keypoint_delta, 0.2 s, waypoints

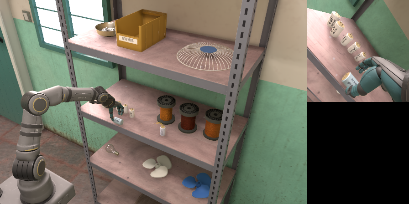R -202 891 1200, 6 100 -7, 51 3 86, 52, tips 13 7 105, 18 72 105, 3 72 106. Camera 937, 0 55 83, 100 0 0

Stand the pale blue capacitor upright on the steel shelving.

R500524499499500497503501504t500500500i500499500m500500500
